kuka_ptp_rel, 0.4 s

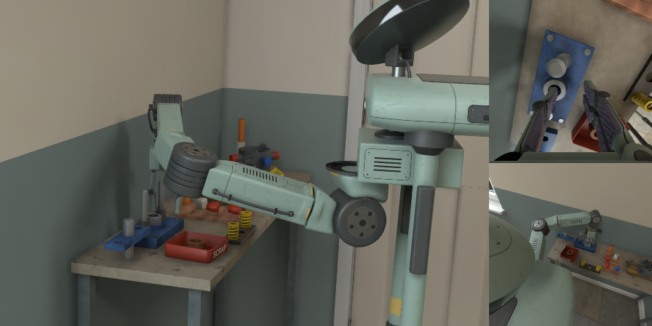R joints -18 104 78 91 76 101 4, 689 -256 81, 0 0 -100, -98 -19 0, 45. Torso joints 556. Base. Camera 269 1690 600, 11 -97 -20, -99 -12 4

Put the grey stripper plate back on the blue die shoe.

PTP_REL {A1 0.61, A2 0.63, A3 -2.26, A4 12.26, A5 -3.23, A6 -1.08, A7 -5.70}
GRIP(63.0)
